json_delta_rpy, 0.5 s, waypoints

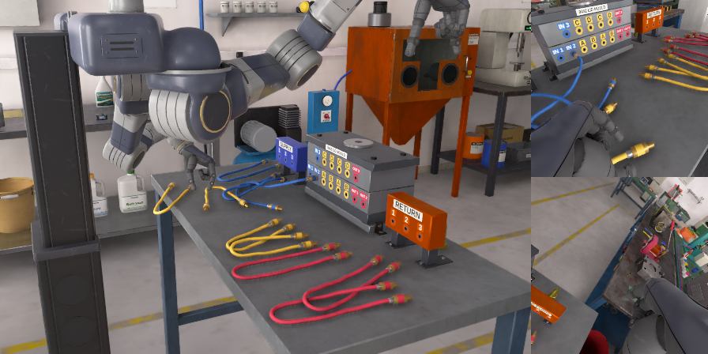R 578 -190 1372, 0 0 -100, 100 0 0, 72, tips 15 -12 123, 15 106 124, 6 43 74, -10 40 66, -21 39 60. L 313 498 916, -21 -47 -86, -91 41 0, 19, tips 15 -23 124, 15 -71 125, 6 -43 74, -10 -40 66, -22 -39 60. Base. Camera -147 -992 1445, 40 87 -31, 91 -42 0

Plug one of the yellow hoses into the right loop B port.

{"right": {"position": {"x": 0.1, "y": 0.1, "z": 0.0}, "rotation": {"roll": -0.1, "pitch": 0.0, "yaw": 0.0}, "thumb": {"thumb_x": -0.2, "thumb_y": 0.3, "thumb_z": 0.1}, "index": {"index_x": 0.2, "index_y": 0.1, "index_z": 0.4}, "middle": {"middle_x": 0.0, "middle_y": 0.0, "middle_z": -0.1}, "ring": {"ring_x": -0.1, "ring_y": 0.0, "ring_z": -0.2}, "little": {"little_x": 0.2, "little_y": 0.0, "little_z": 0.0}}, "left": {"position": {"x": 5.3, "y": -27.8, "z": -47.5}, "rotation": {"roll": 0.9, "pitch": -0.3, "yaw": 1.4}, "thumb": {"thumb_x": 0.1, "thumb_y": 0.1, "thumb_z": 0.0}, "index": {"index_x": 0.1, "index_y": 0.4, "index_z": 0.4}, "middle": {"middle_x": 0.0, "middle_y": -0.1, "middle_z": 0.2}, "ring": {"ring_x": 0.0, "ring_y": -0.1, "ring_z": -0.4}, "little": {"little_x": 0.3, "little_y": 0.0, "little_z": 0.1}}, "base": {"forward": 0.0, "left": 0.2, "turn_left": 0.0}}
